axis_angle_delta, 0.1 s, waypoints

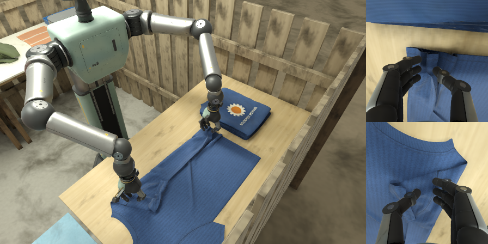R 611 -262 60, 0 0 -100, -94 -34 0, 24, tips 0 -22 145, 23 20 147, 0 20 146, -23 20 147. L 578 265 50, -7 0 -100, 99 9 -7, 23, tips 0 21 145, 23 -20 147, 0 -20 147, -23 -20 147. Base. Camera 1139 -469 1056, -50 48 -72, 71 71 -2

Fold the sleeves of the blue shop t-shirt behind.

right position: -3.0 -3.3 -0.5; rotation: 0.00 0.02 -1.00 3.8; gripper: 2.5; thumb: 0.0 0.0 0.0; index: 0.0 0.0 0.0; middle: 0.0 0.0 0.0; ring: 0.0 0.0 0.0
left position: -0.6 -0.3 -0.1; rotation: 0.01 -1.00 0.01 3.9; gripper: 2.3; thumb: 0.0 -0.1 0.0; index: 0.0 0.0 0.0; middle: 0.0 -0.1 0.0; ring: 0.0 0.0 0.0
